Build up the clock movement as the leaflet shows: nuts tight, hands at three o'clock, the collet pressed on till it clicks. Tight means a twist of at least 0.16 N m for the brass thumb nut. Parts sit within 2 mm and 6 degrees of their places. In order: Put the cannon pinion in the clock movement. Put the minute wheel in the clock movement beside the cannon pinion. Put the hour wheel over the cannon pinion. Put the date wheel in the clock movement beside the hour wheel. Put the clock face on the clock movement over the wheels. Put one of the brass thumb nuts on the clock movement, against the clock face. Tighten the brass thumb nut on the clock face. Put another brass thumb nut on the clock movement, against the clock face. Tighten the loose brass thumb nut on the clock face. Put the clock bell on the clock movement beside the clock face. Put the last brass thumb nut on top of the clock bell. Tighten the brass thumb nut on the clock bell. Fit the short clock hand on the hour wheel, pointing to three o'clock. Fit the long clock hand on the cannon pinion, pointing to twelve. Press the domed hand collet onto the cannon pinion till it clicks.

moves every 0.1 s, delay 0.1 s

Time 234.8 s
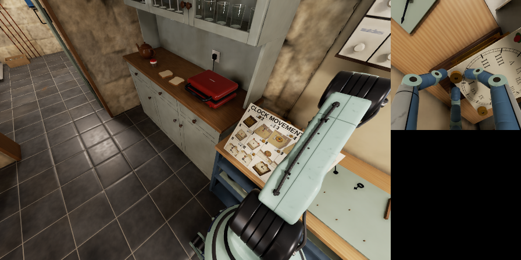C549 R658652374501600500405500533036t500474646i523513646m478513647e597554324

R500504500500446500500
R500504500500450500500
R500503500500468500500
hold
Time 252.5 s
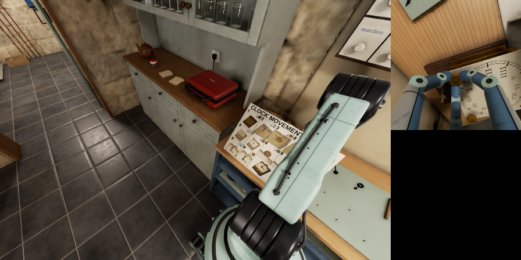C549 R658655374500600500411500546017t500483646i515507646m486509646e597555325

R500499500499551500500
R500499500499553500500
R500499500500552499500
R500499500500551499500i470490481m524481482
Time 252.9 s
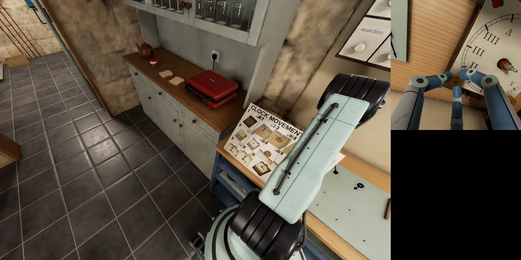C549 R658655374500600500471500596017t500484646i516505646m487511646e597555325

R500499501500552500500
R500499501500553500500
R500499500500553500500i470491481m523480482
R500499500500553500500
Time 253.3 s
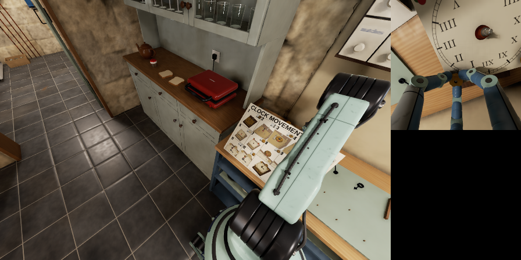C549 R658655374500600500548500587017t500484646i515505646m487510646e597555325

R500499500500552500500
R501499500500553500500i470492481
R501499500499551500500
R500499500499552500500
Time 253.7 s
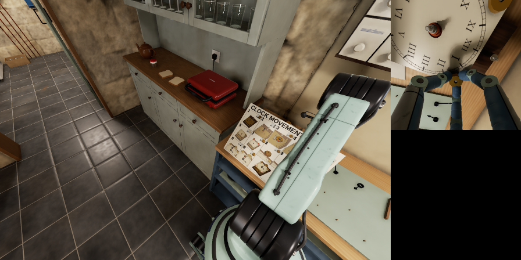C549 R658655374500600500596500527017t500484646i515506646m486509646e597555325

R500499499500552499500
R500499499500551499500
R500499499500549500500
R500499499500531500500
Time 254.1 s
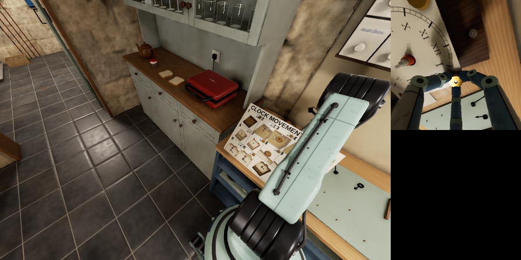C549 R658655374500600500588500452017t500484646i514507646m485509646e597555325

R500499499500511500500
hold
hold
R500499499500510500500t500520489i470492481m524480481
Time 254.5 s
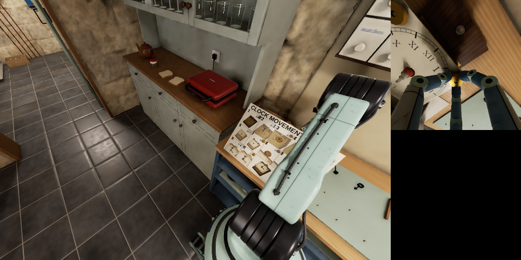C549 R658655374500600500582500443017t500484646i514507646m485509646e597555325

R500499499500519500500
R500499499500514500500
hold
hold
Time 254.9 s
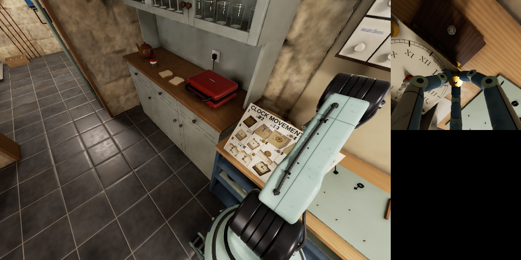C549 R658655374500600500570500429017t500484646i514507646m485509646e597555325

R499499499500519500500
R499499499500536500500
R499499499500525500500
R499499499500509500500i470493482
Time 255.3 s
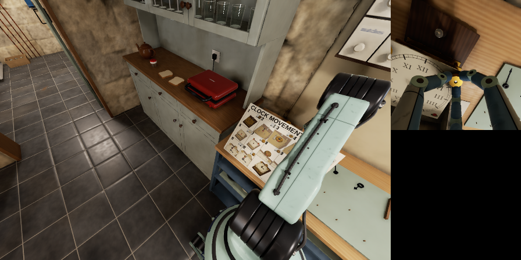C549 R658655374500600500543500410017t500484646i514506646m485509646e597555325

hold
hold
R499499499500511500500i469494482m524479481
R499499499499520500500
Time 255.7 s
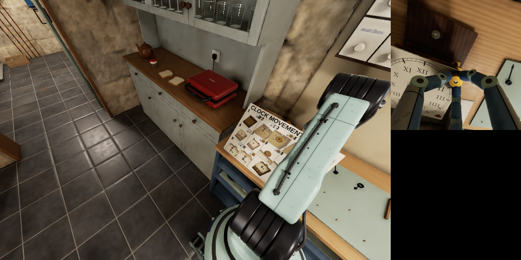C549 R658655374501600500536500407017t500484646i514506646m485509646e597555324

R499499499499514500500
hold
hold
R499499499500505500500
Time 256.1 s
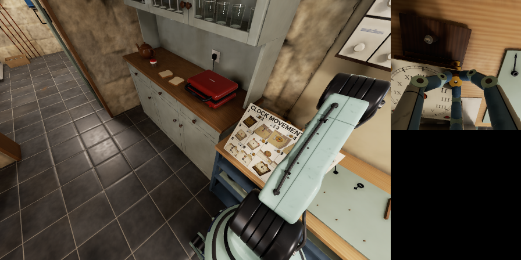C549 R658655374501600500524499403017t500484646i514506646m485510646e597555325

R499499499500509500500
R499499499500507500500i469496481m524478480
hold
hold
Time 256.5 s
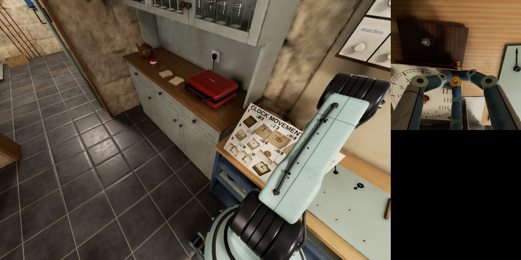C549 R658655374501600500516500401017t500484646i515506646m486510646e597555325

Rt500515492i476494486m520485486
Rt500505498i491499497m507493497
R499498499t500499500i501501500m499500500
Rt500497500i502502500m497501500
Rt500496499i503503499m495502499
Rt500483499i514512499m484507499
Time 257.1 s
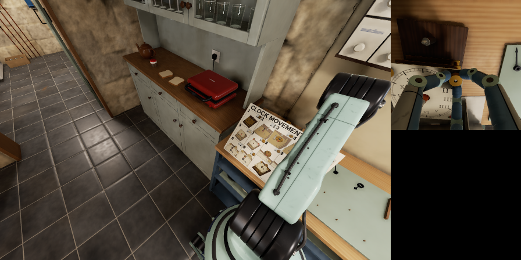C549 R658655374501600500515500401023t500480646i518507647m484512646e597554325

Rt500475500i524518499m479510500
Rt500481501i518513500
Ri509506500
hold
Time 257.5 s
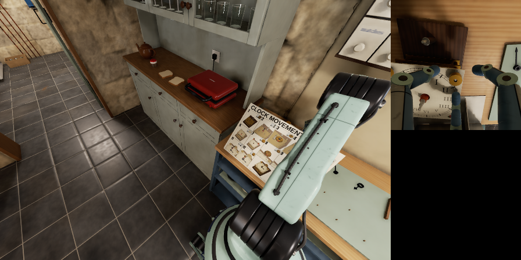C549 R658655374501600500515500401069t500458647i538521646m464521646e597554325

R500498500
R501489499
R502481495501499499500
R508484481503495494500
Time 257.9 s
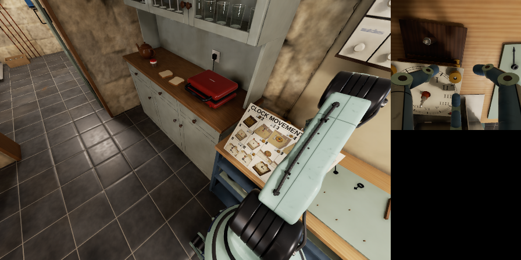C549 R658650373501600500516500401070t500457647i537521646m463522646e596552323

R516491467505491490500
R520496459506489487500
R521500456505489486500
R520502455504489486500
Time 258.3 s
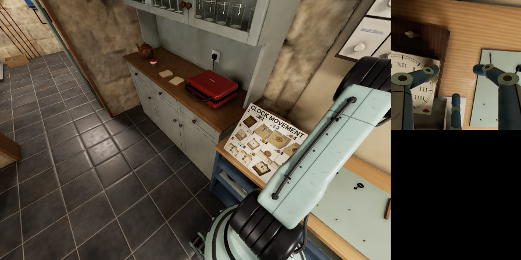C549 R667648357519598510531504405070t500457647i537521646m463522646e593539313

R519502453503488486500
R518502452500488488500
R516502451498489489500
R515502451497489491500
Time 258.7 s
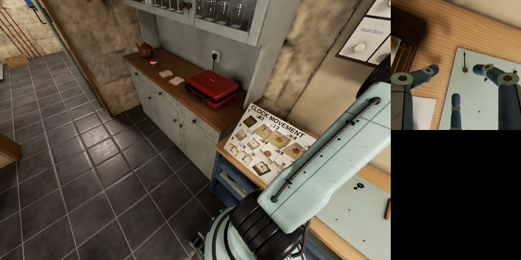C549 R676649336534593516548498412070t500457647i537521646m463522646e594532302

R513503450495489492500
R511503450493489494500
R510503450492489495500
R509503449492489497500
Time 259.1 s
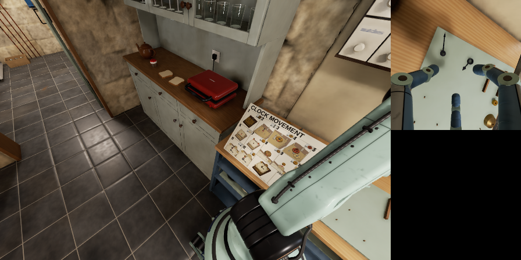C549 R681650313541590514561485422070t500457647i537521646m463522646e597530293

R509503451491490498500
R509504450491490500500
R510505450491490501500
R511507450491489503500
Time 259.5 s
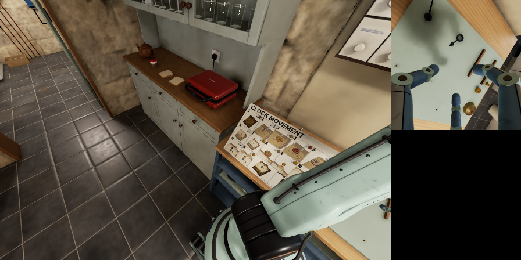C549 R685651291539592509572475436070t500457647i537521646m463522646e601530283

R511508451492489505500
R512508451493489508500
R514509451493489510500
R515510453494489512500
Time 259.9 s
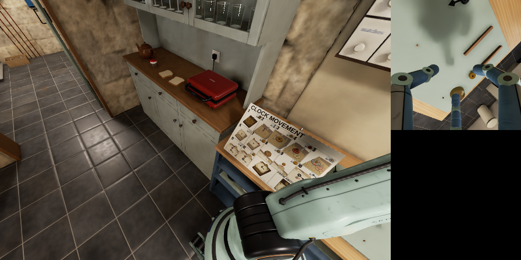C549 R690655269528596504585478452070t500457647i537521646m463522646e609536272

R515511453495488513500
R516512453496488514500
R515513456496489514500
R511516468497492510500
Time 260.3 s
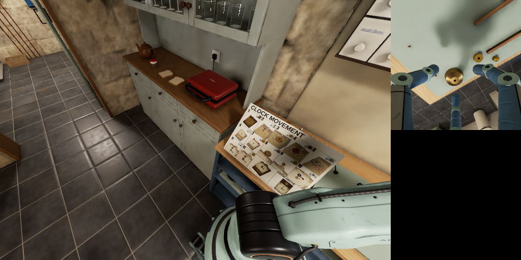C549 R696660249506600501595495469070t500457647i537521646m463522646e621550261

R507517482498496506500
R503510492
R501503498
R500500500500500500500
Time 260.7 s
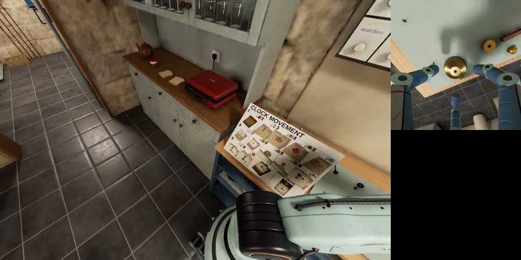C549 R698665243500600500596500473070t500457647i537521646m463522646e625557258

hold
hold
R499509501
R499518501
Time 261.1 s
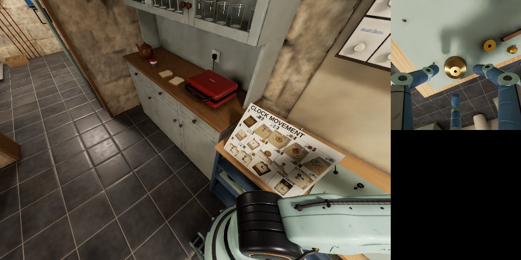C549 R698667244500600500596500473070t500457647i537521646m463522646e625558258

R500521501
R500519501
R500514500
R500509500
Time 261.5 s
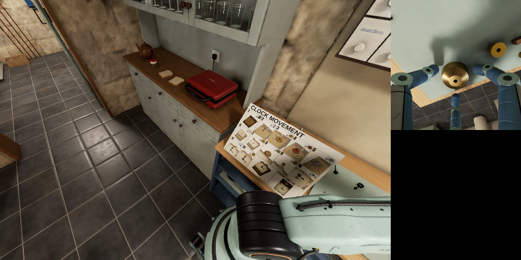C549 R698675244500600500596500473070t500457647i537521646m463522646e628563257

R500505500
hold
hold
Rt500505500i496498501m504498501
Rm504498500
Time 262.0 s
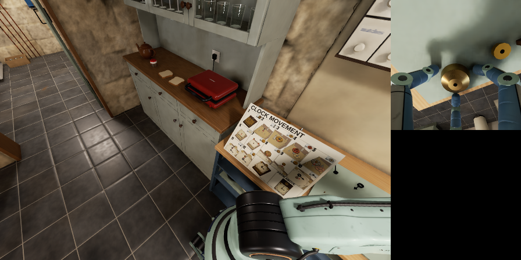C549 R698676244500600500596500473069t500457647i537521646m463521646e628563257

Rt500505500i496498500
Rt500505500i495497500m504497500
Rt500505500m504497500
Rt500505500i496497500m504498500
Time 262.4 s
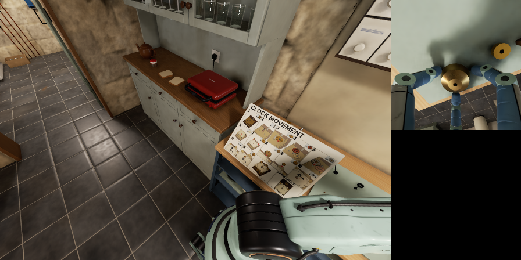C549 R698676244500600500596500473058t500464647i533519647m467519646e628563257

Rt500505500i495497500m504498500
Rt500500499m504498500
Rt500499500i495497500m504498500
Rt500502500i498499500m501499500
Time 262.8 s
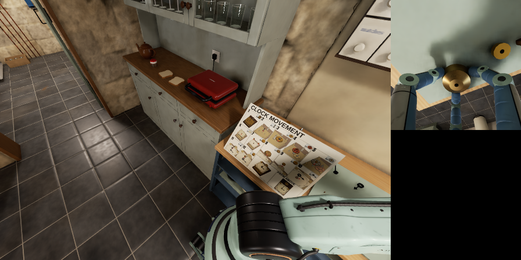C549 R698676244500600500596500473050t500468647i529516647m471517647e628563257

Rt500507499i493496498m506496498
Rt500511497i488494496m511494496
Rt500512496i485492494m515492494
Rm514492495
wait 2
R500493500
R500485500
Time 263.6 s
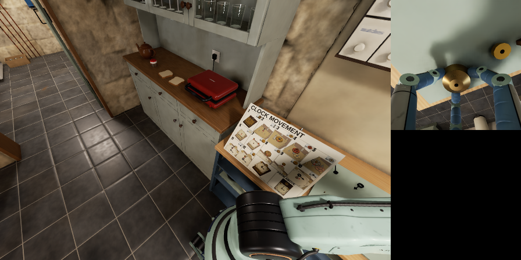C549 R698675244500600500596500473047t500470646i528516646m472516646e627562257

R500479500
R500477500
R500484500
R500495500
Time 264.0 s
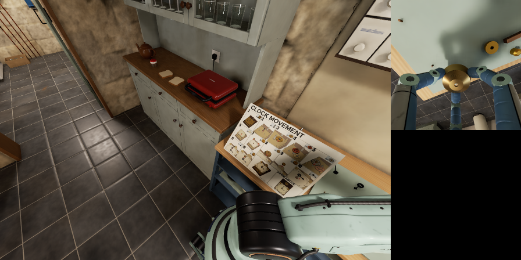C549 R698667244500600500596500473047t500470646i528516646m472516646e625558258

hold
hold
R496496514501495496500
R492492529501489492500
R489488541501485489500
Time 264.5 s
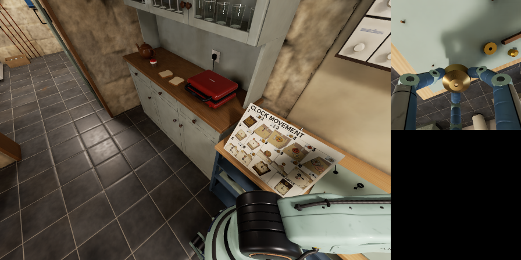C549 R697666248504600501598496478047t500470646i528516646m472516646e622552262

R487487548501483488500
R486487551500482488500
R486488551499482488500
R487489552499482489500m514494495
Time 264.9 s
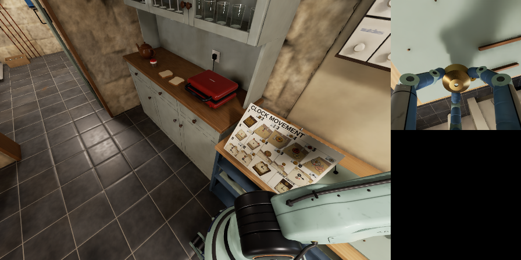C549 R692660269522598504597478504047t500470646i528516646m472516646e612539274

R487489551499482490500
R487490551498482490500
R486491552498482491500
R487492553497482493500
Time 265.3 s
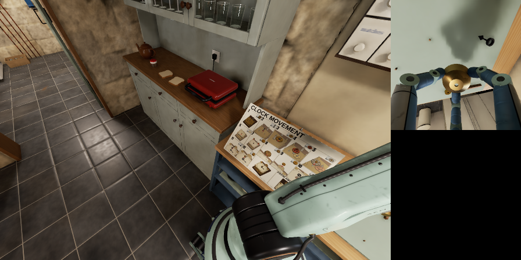C549 R686656292535593509588464531047t500470646i528516646m473516646e604533285

R488493553497482494500
R488494552498482496500
R488495551497482497500
R488495552497482498500
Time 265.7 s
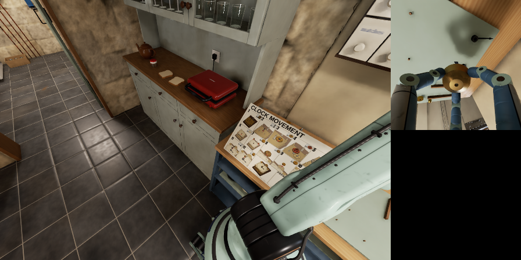C549 R681653316539591515573459555047t500470646i528516646m473516646e598532296

R488496553497482499500
R488497552495482500500
R488497553494482501500
R488496554494481502500
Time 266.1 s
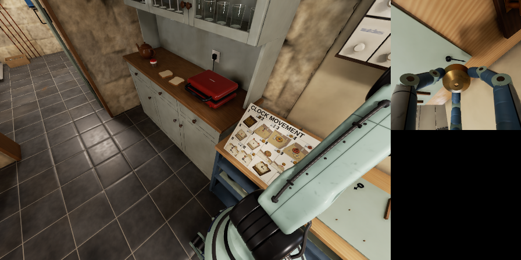C549 R675651339536591518554463576047t500470646i528516646m473516646e594534305

R488496554493481503500
R488497554492482505500i486494495
R488497554491482507500
R489497553490481508500
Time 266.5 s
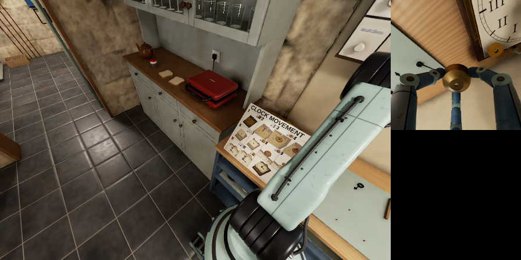C549 R670650363525595516532476592047t500470646i528516646m473516646e594542316

R490498553489481510500
R490498549490483510500
R492498544492485509500
R493501537494487508500
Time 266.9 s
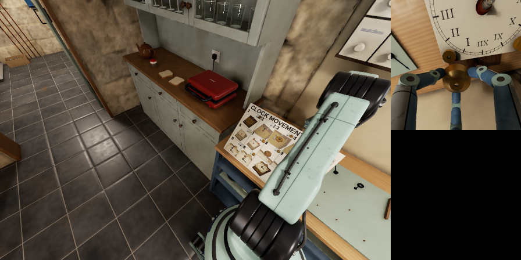C549 R664649385508600504508495600047t500470646i528516646m473516646e598562328

R494510527496491506500
R497512515499495503500
R499506506500498502500
R500501501
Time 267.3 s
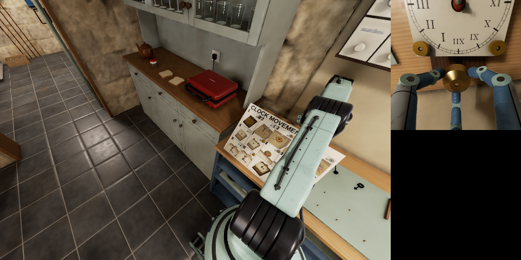C549 R662653395501600499496501600047t500470646i528516646m473517646e602581333

hold
hold
R500504500501500499500
R500510500501500498500
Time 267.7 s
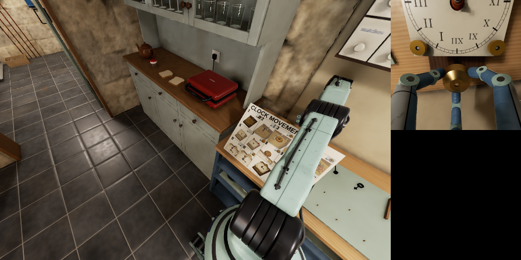C549 R662653395500600499496501600047t500470646i528516646m473517646e602580333

R500513500
R501513501
R501514501
R500513500
